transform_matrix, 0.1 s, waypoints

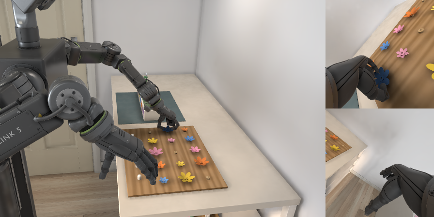R 360 -440 286, 0 0 -100, 100 0 0, 81, tips 13 -10 103, 18 89 104, 3 90 105, -11 90 102, -24 88 86. L 522 220 17, 0 0 -100, -99 14 0, 21, tips 14 -16 91, 14 -61 92, 5 -37 58, -8 -33 52, -18 -33 47. Base. Camera 376 -924 661, 9 90 -42, 100 -8 4
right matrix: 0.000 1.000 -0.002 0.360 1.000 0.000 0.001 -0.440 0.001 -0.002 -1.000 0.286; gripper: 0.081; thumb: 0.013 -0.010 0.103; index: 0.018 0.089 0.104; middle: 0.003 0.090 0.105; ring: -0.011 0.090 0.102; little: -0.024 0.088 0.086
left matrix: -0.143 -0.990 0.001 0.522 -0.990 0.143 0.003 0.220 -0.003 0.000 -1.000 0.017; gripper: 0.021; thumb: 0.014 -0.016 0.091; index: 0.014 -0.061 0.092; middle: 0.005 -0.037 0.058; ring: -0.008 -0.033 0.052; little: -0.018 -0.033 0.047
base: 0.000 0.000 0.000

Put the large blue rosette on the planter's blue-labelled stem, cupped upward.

right matrix: 0.000 1.000 -0.001 0.360 1.000 0.000 0.001 -0.440 0.001 -0.001 -1.000 0.286
left matrix: -0.143 -0.990 0.001 0.518 -0.990 0.143 0.003 0.236 -0.003 0.000 -1.000 0.057; gripper: 0.006; thumb: 0.014 -0.020 0.090; index: 0.015 -0.056 0.090; middle: 0.005 -0.037 0.056; ring: -0.008 -0.034 0.051; little: -0.018 -0.034 0.045
base: 0.000 -0.001 0.000
